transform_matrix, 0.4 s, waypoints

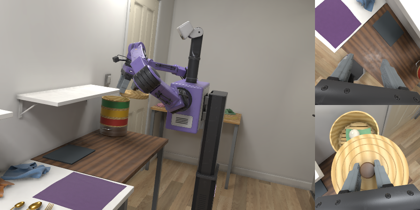R 502 -357 1182, 45 -27 -85, -51 -86 0, 33. L 367 234 1249, 30 5 -95, 55 -82 13, 64. Base. Camera -199 1618 1457, 25 -95 -18, -96 -27 11
right matrix: 0.735 -0.509 0.448 0.502 -0.431 -0.861 -0.270 -0.357 0.523 0.005 -0.852 1.182; gripper: 0.033
left matrix: 0.779 0.551 0.300 0.367 0.565 -0.824 0.046 0.234 0.273 0.134 -0.953 1.249; gripper: 0.064
base: 0.000 0.000 0.000

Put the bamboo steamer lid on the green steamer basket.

right matrix: 0.815 -0.282 0.507 0.623 -0.234 -0.959 -0.157 -0.396 0.531 0.009 -0.848 1.172; gripper: 0.000
left matrix: 0.779 0.551 0.300 0.367 0.565 -0.824 0.046 0.234 0.272 0.134 -0.953 1.249
